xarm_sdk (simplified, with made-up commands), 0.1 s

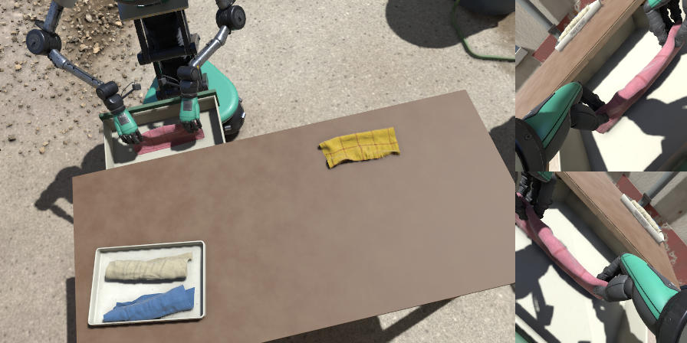R 536 -158 739, 11 4 -99, 96 27 11, 0, tips 15 37 126, 21 53 126, 4 51 127, -13 48 122, -28 49 110. L 536 46 738, 11 -3 -99, -95 28 -11, 1, tips 16 -38 125, 22 -54 127, 4 -53 126, -13 -48 122, -28 -49 109. Base. Camera 1448 234 2154, -42 2 -91, 20 98 -7
right.set_servo_cartesian([536.4, -157.6, 738.8, 173.4, -0.4, 105.6])
right.set_gripper_position(2)
right.move_thumb(15.1, 37.0, 125.5)
right.move_index(21.4, 52.9, 126.4)
right.move_middle(4.1, 51.5, 126.6)
right.move_ring(-12.6, 47.6, 121.6)
right.move_little(-27.9, 49.1, 109.5)
left.set_servo_cartesian([536.1, 46.4, 738.3, -173.7, 0.0, -106.3])
left.set_gripper_position(7)
left.move_thumb(15.5, -37.5, 125.3)
left.move_index(22.3, -53.9, 126.6)
left.move_middle(4.2, -52.8, 126.4)
left.move_ring(-13.0, -47.8, 122.2)
left.move_little(-27.9, -49.2, 109.3)
base.move(0.0, 0.0, 0.0)

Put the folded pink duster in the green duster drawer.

right.set_servo_cartesian([523.3, -158.1, 727.3, 178.2, -0.1, 105.6])
right.set_gripper_position(0)
right.move_thumb(16.1, 55.8, 119.0)
right.move_index(20.1, 41.7, 122.4)
right.move_middle(4.8, 44.3, 123.7)
right.move_ring(-12.5, 47.1, 121.4)
right.move_little(-27.5, 49.9, 109.5)
left.set_servo_cartesian([523.0, 46.7, 726.8, -178.3, -0.3, -106.3])
left.set_gripper_position(0)
left.move_thumb(16.2, -55.4, 118.8)
left.move_index(20.4, -41.6, 122.0)
left.move_middle(4.5, -46.9, 123.6)
left.move_ring(-12.8, -47.3, 122.0)
left.move_little(-27.8, -49.2, 109.3)
base.move(-0.1, 0.1, 0.0)
